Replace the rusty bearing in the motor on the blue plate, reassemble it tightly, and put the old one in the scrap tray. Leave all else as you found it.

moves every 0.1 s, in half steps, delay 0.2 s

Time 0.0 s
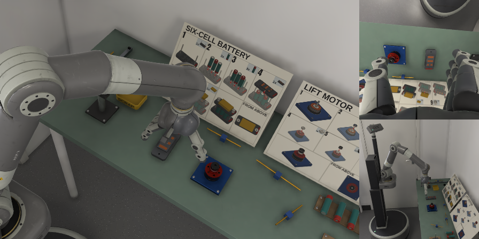C555 R521752401500600500413500548152t500408676i530590678m500590678r470590678e448636354

hold
Ri500503499r500503499
Ri500513494r500513494
Ri500520490r500520490
Ri500527483r500527483
Ri500521485r500521485
Ri500513490r500513490
Ri500507494r500507494
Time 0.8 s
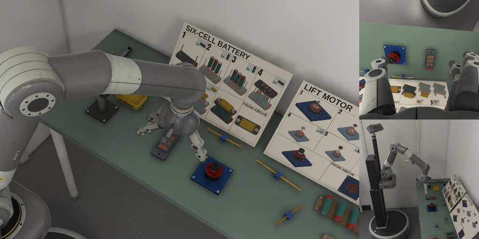C555 R521752401500600500413500548152t500407676i530618663m500590678r470618663e448636354

hold
Rt500501500m500499500
R503500499500510500500t500509500m500491500
R510500499500526500500t500512500m500488500
R517500499500544500500t500511499m500489499
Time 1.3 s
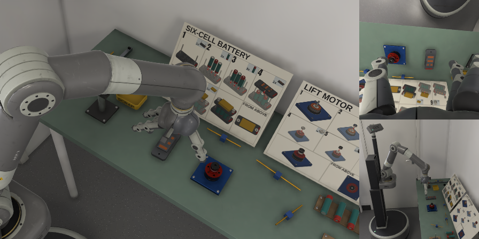C555 R522752401500600500416500554148t500413677i530625657m500584679r470625657e448636354

R523500500500562500500t500509499m500490499
R528500500500576500500t500507500m500489500
R532500498500586500500t500507500m500488500
R534500497500592500500t500507500m500488500
R534500497500592500500t500507500m500488500
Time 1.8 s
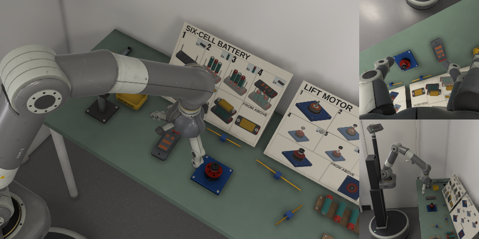C555 R529752400500600500469500595116t500426676i530625657m500565678r470625657e451639358

R533500499500592500500t500508500m500488500
R533500499500592500500t500508499m500488500
R533500499501592498500t500509500m500488497
R536500498499592497500t500509500m500488491
R533498499500592500500t500510500m500487485
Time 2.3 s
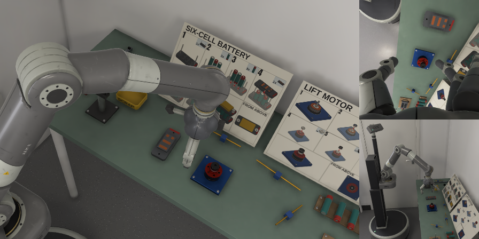C555 R538752400500600500548500588089t500436676i530625657m500549677r470625657e455643364

R533500499500594500500t500510500m500488486
R534500497500592500500t500510500m500489491
R533500499501592498500t500511494m500490496
R534500497501592498500t500512489m500494499
R533500499500592500500t500512485m500496500
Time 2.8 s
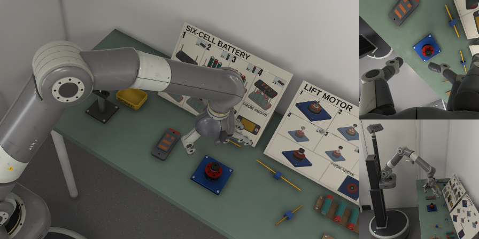C555 R547752399500600500599500516055t500450675i530625657m500529660r470625657e459649371

R532500498500586500500t500513487m500498500
R529502499500576500500t500510492
R524500498499562497500t500507496
R516500500499544497500t500505499
R509500501500524500500t500501502
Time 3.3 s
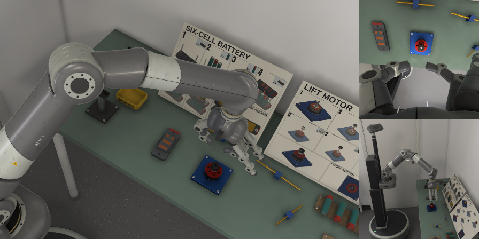C555 R556752399500600500582500443033t500469657i530625657m500525660r470625657e463656378

Rt500502499i500497503m500493497r500497503
R501500498500502500500t500503500i500500501m500499500r500500501
Rt500504498i500498502m500495498r500498502
Rt500502501i500501499m500503502r500501499
R500502500500510500500m500503501
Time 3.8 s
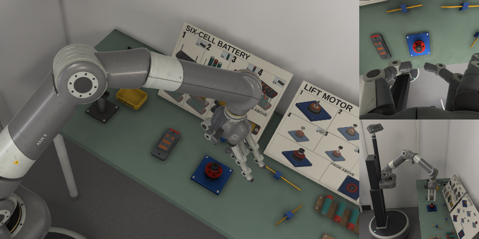C555 R557752399500600500575500433026t500473657i530624658m500522659r470624658e464657379

R500506500500526500500t500500501
R500512500500546500500
R500516500501564498500
R500518500501580498500
R500520500500590500500
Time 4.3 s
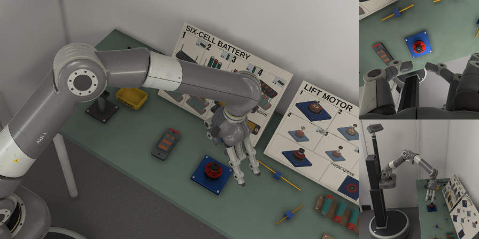C555 R557754399500600500548500412028t500473658i530623658m500524660r470623658e463659382

R499524502500594500500
R499524502500596500500
R498522499500596500500
R500522500500596500500
R500522500500596500500
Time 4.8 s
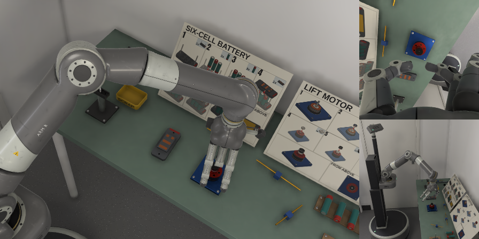C555 R557760399500600500461500408028t500473658i530623658m500524660r470623658e462665391

R500522500500596500500
R500522500500596500500e494544541
R500522500498594499500
R499522502498588499500
R500520500500580500500
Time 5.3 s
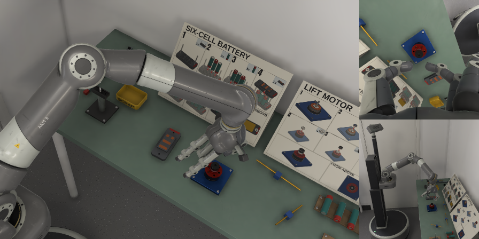C555 R557766399500600500403500477028t500473658i530623658m500524660r470623658e460676402

R500516500500564500500
R500510500500546500500
R500506500500526500500
R498502499500510500500
hold
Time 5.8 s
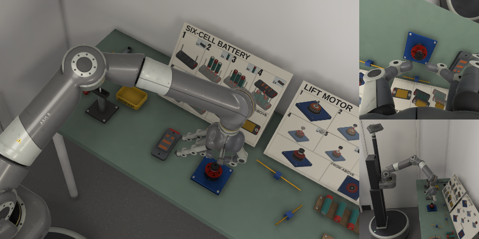C555 R557770399500600500405500531028t500473658i530623658m500524660r470623658e460684407

hold
R500504500
R500522500
R500540500
R500546500
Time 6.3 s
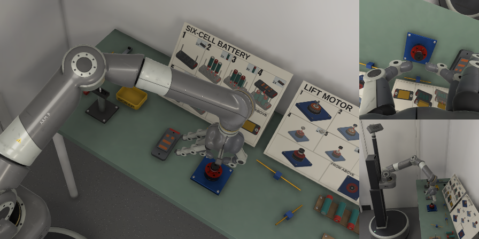C555 R557772399500600500405500531028t500473658i530623658m500524660r470623658e460685407

R498540499
R498524499
hold
hold
hold
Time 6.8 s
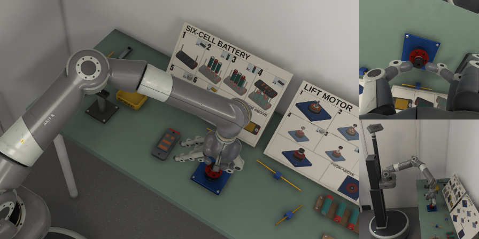C555 R557781399500600500405500531028t500473658i530623658m500524660r470623658e461689409

Rt500506500m500495500
hold
Rm500495500
Rt500499499m500495500
Rt500499499m500499500
Rt500506496i500499500m500489494r500499500
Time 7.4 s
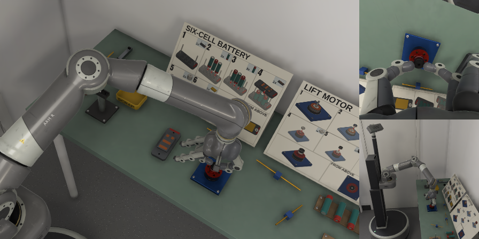C555 R557780399500600500405500531020t500477659i530623658m500520660r470623658e461689409

Rt500514492i500496503m500479487r500496503
Rt500520489i500493506m500471480r500493506
Rt500519489i500494505r500494505
Rt500521488i500495504m500469479r500495504
Ri500495503r500495503
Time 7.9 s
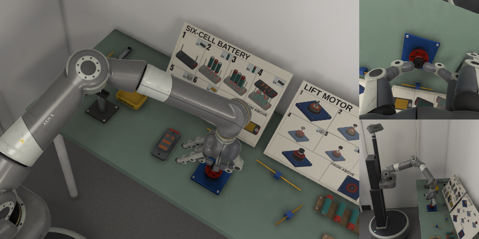C555 R557781399500600500405500531019t500477658i530614666m500519660r470614666e461689409

Ri500496503r500496503
hold
R500500500500494500500
R500500500500480500500
R500500500502462501500
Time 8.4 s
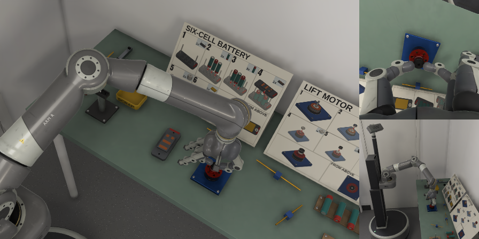C555 R557780399500600500404500529019t500477658i530608670m500519660r470608670e461689409

R500500500502446501500
R500500500500426500500
R500500500500408500500
R500500500500398500500
R500500500500396500500
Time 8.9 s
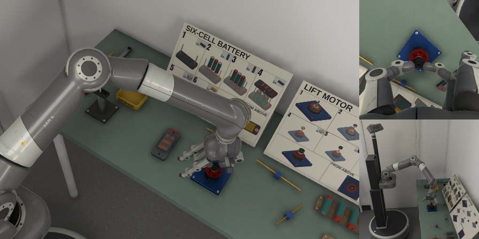C555 R557780399500600500404500471019t500477658i530609670m500519660r470609670e462682404

R500500500500396500500
R499500502500396500500
R499500502500396500500
R499500502499396502500
R499500502499396502500
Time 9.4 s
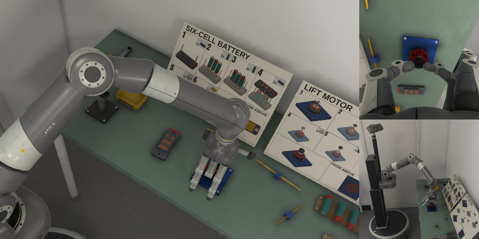C555 R557780399500600500474500403019t500477659i530609670m500519660r470609670e466673395

R499500502500396500500
R499502502500396500500
R497500501500398500500
R497500501500398500500
R497502501500396500500
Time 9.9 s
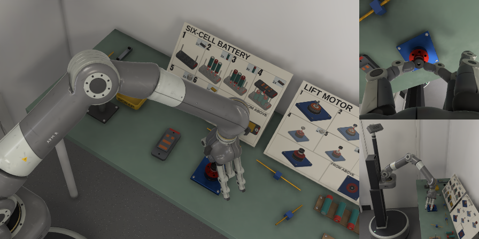C555 R557780399500600500568499427019t500478658i530609670m500520661r470609670e469667385

R497502501500396500500
R498502499501396503500
R498502499499396502500
R498502499500398500500
R498502499500398500500
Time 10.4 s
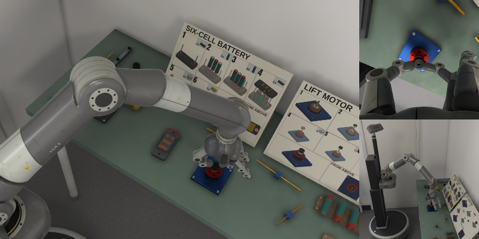C555 R557780399500600500598500518019t500478659i530609670m500520661r470609670e473664376

R498502499500396500500
R498502499500396500500
R498502499499398502500
R498502499499396502500
R498502499500396500500
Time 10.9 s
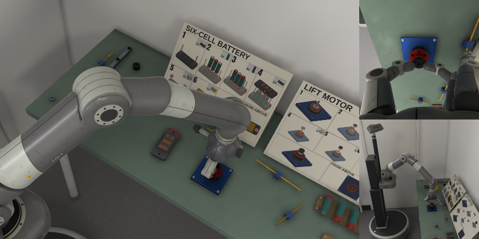C555 R557780399500600500537500593019t500478659i530609670m500520661r470609670e477662367

R499502497500398500500
R499502497499396502500
R501502498499396502500
R501502498500398500500
R501502498500398500500
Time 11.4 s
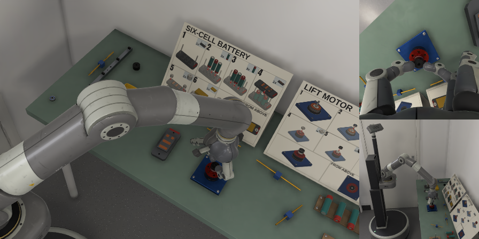C555 R557780399500600499441500581019t500478659i530609670m500520661r470609670e481663359

R501502498500396500500
R501502498500406500500
R501502498500426500500
R501502498500452500500
R501502498500480500500
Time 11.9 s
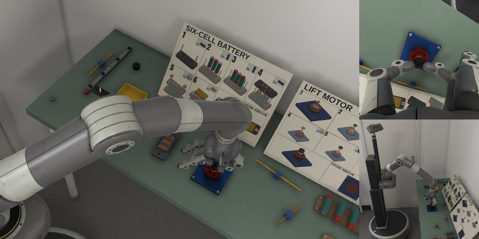C555 R557780399500600500400501504019t500478659i530609670m500520661r470609670e483664352

hold
hold
Rt500515491i500499500m500475485r500499500
Rt500505497i500499500m500491496r500499500
Rt500499500i500501499m500501500r500501499
Rt500498500m500502500
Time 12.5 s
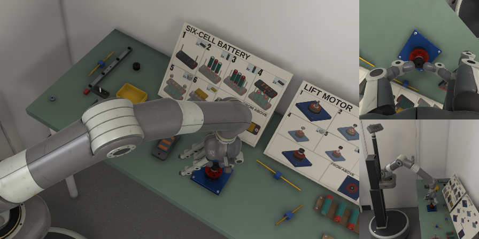C555 R557780399500600500400500495019t500478659i530604672m500519661r470604672e484664352

Rt500496500m500504500
Rt500495500i500505497m500505500r500505497
Ri500507495r500507495
Rt500498500i500509494m500502500r500509494
R500500500500504500500t500500499i500514490r500514490
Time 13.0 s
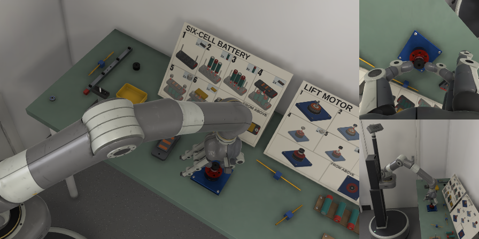C555 R557780399500600500400500495028t500473658i530606671m500525661r470606671e484664352

R500500500500526500500t500501500i500512491m500499500r500512491
R499498502500552500500t500501500i500507495r500507495
R499498502500578500500i500505496r500505496
R500500500500596500500i500505496r500505496
R500500500500604500500i500506495r500506495
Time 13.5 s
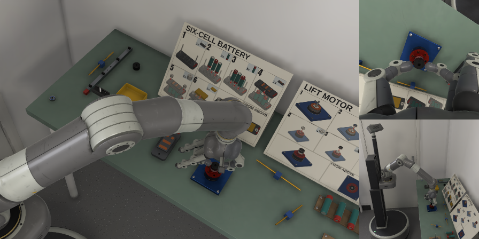C555 R557780399500600500405500532027t500474658i530618663m500524661r470618663e483663354

R500500500500608500500i500505495r500505495
R500500500500608500500
R500500500500606500500i500503497r500503497
R500500500500606500500i500503497r500503497
R498500499500606500500i500503497r500503497
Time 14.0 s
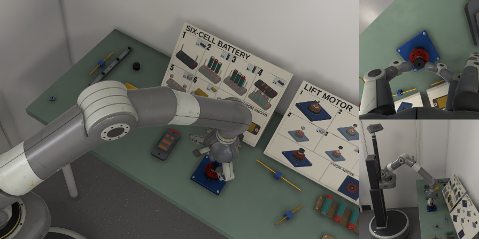C555 R557780399500600500479500598027t500474658i530621660m500524661r470621660e479662362

R498500499500606500500i500503497r500503497
R500500500500606500500i500503497r500503497
R500500500500606500500i500503497r500503497
R500500500500606500500
R500500500500606500500i500503497r500503497
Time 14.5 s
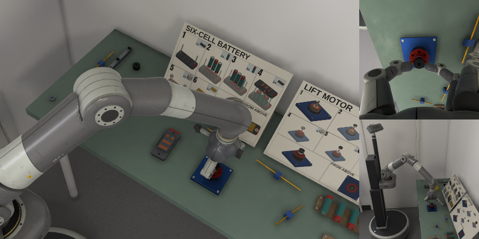C555 R557780399500600500573500568027t500474658i530619662m500524661r470619662e476663370

R500500500500606500500i500506494r500506494
R500500500500604500500
R500500500501606498500
R499500502500606500500e481512540
R497500501500606500500
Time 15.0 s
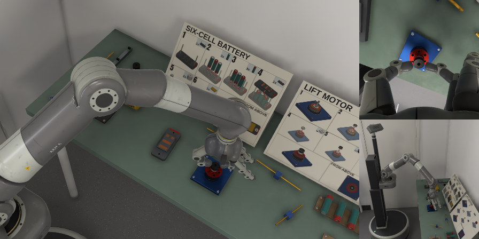C555 R557780399500600500593500462027t500474658i530619662m500524661r470619662e472665379

R500500500500606500500
R501500498500606500500
R500500500500606500500
R499500502500606500500
R500500500498606499500
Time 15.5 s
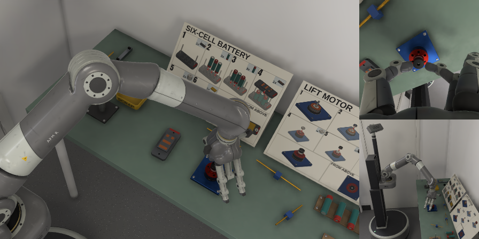C555 R557780399500600500525500403027t500474658i530619662m500524661r470619662e468670390

R500500500498604499500
R499500502500604500500
R500500500500606500500
R501500498500606500500
R500502500500606500500
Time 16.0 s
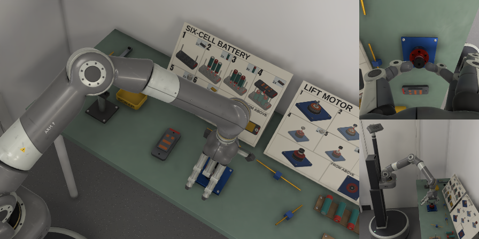C555 R557780399500600500423500436027t500474658i530619662m500524661r470619662e464677399

R500502500500606500500
R500500500500602500500
R500500500500586500500
R498500499500564500500
R498500499500534500500
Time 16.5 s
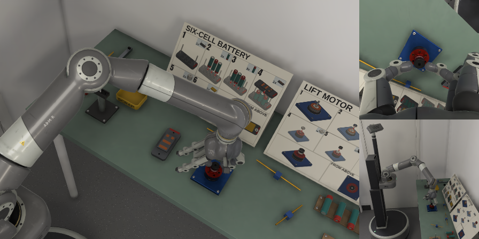C555 R557780399500600500403500523027t500474658i530619662m500524661r470619662e462686407

hold
hold
Rt500504500m500495500
Rt500505500
Rt500505500m500494500
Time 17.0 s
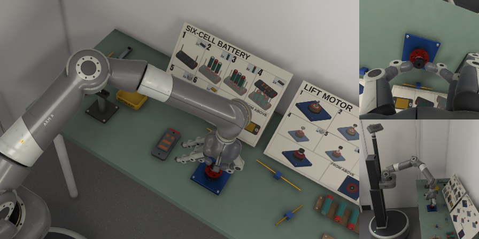C555 R557780399500600500405500531025t500474658i530619662m500523661r470619662e461688408

Rt500504500m500498500
Rt500500499m500496498
R500502500t500503497i500503498m500491495r500503498
Rt500506495i500499501m500486492r500499501
Rt500507495i500494504m500486492r500494504
R502500501500496500500t500508496i500491507m500485493r500491507
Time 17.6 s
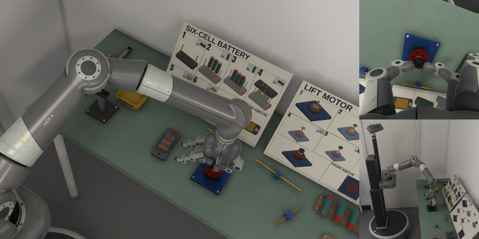C555 R557780399500600500405500531020t500477658i530620661m500520661r470620661e461688408

R503500499500476500500i500492506r500492506
R503500499500450500500i500492505r500492505
R503500499500422500500i500495503r500495503
R500500500500400500500t500508496i500496502m500485492r500496502
R500500500500392500500i500494503r500494503
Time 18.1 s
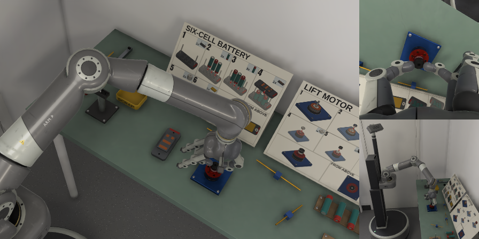C555 R557780399500600500400500505020t500477658i530608670m500520661r470608670e462684405

R500500500500392500500
R500500500500394500500i500494503r500494503
R500500500500394500500i500494503r500494503
R500500500500394500500
R500500500500394500500i500496502r500496502
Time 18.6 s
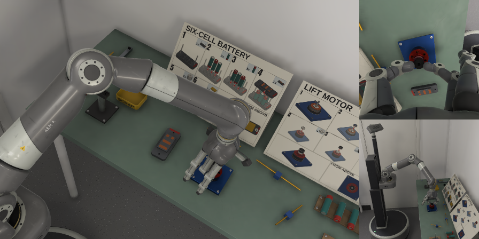C555 R557780399500600500444500417020t500477658i530600674m500520661r470600674e465674396

R500500500500394500500
R500500500500394500500
R500500500500394500500
R500500500500394500500
R498500499500394500500
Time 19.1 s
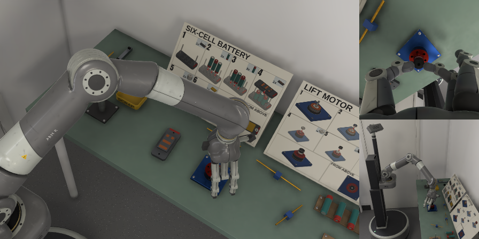C555 R557780399500600500543499410020t500477658i530596676m500520661r470596676e469668387

R498500499502394501500
R498500499500394500500
R498500499500394500500
R498500499499394502500
R498500499499394502500
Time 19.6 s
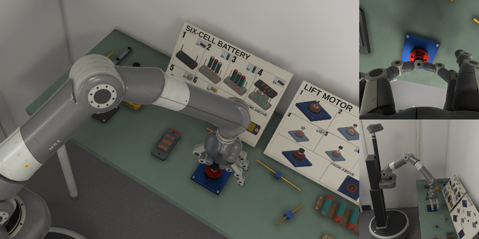C555 R557780399501600500600499490020t500477658i530596676m500520661r470596676e473664377

R498500499500394500500
R499500497502394501500
R499500497502394501500
R499500497500394500500
R499500497500394500500
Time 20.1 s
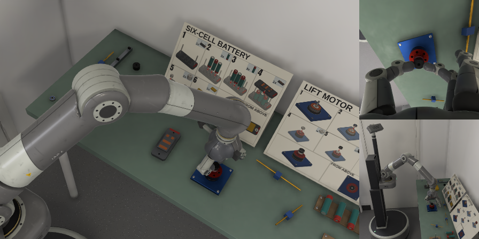C555 R557780399500600500559500580020t500477658i530596676m500520661r470596676e477662368

R501500498500394500500
R501500498500394500500
R501500498500394500500
R501500498500394500500
R501500498500394500500
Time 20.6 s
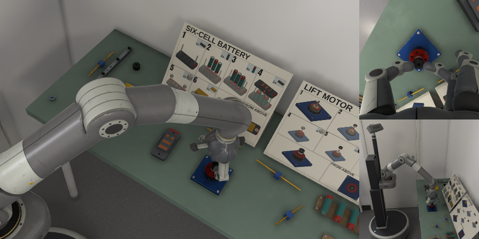C555 R557780399500600500461500592020t500477658i530596676m500520661r470596676e480662359

R501500498500394500500
R501500498500398500500
R503500499500414500500
R503500499500436500500
R502500501500466500500
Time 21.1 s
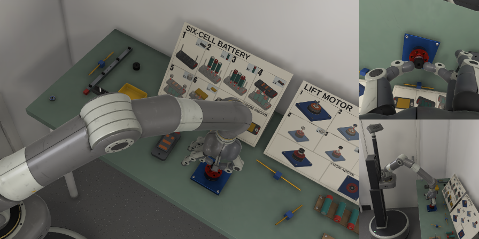C555 R557780399500600500401500510020t500477658i530596676m500520661r470596676e483664352

hold
hold
Rt500506497i500499500m500488494r500499500
Rt500502499m500496498
Rt500499500i500501500m500501500r500501500
Rt500498500i500501500m500502500r500501500
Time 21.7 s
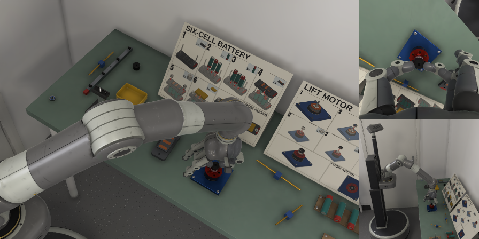C555 R557780399500600500400500495020t500477658i530595676m500520661r470595676e484664351

R500500500t500496500m500504500
hold
Ri500511494r500511494
Rt500499500i500517490r500517490
R500500500500504500500i500520487m500500499r500520487
R500500500500524500500i500516489r500516489
